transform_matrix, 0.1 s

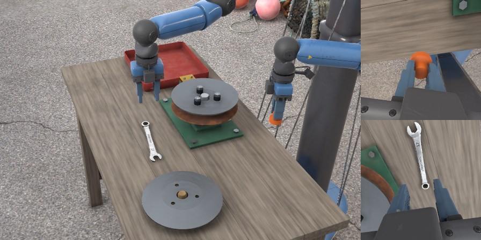R 599 -9 183, 0 0 -100, 99 -15 0, 42. L 229 164 143, 0 0 -100, -33 -94 0, 22. Base. Camera 971 1186 994, -30 -75 -58, -93 37 1
right matrix: 0.148 0.989 -0.003 0.599 0.989 -0.148 0.001 -0.009 0.001 -0.003 -1.000 0.183; gripper: 0.042
left matrix: 0.943 -0.332 0.000 0.229 -0.332 -0.943 0.005 0.164 -0.001 -0.005 -1.000 0.143; gripper: 0.022
base: 0.000 0.000 0.000

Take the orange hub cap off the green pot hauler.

right matrix: 0.148 0.989 -0.003 0.599 0.989 -0.148 0.001 -0.009 0.001 -0.003 -1.000 0.179
left matrix: 0.943 -0.334 0.000 0.229 -0.334 -0.943 0.005 0.164 -0.001 -0.005 -1.000 0.138; gripper: 0.000
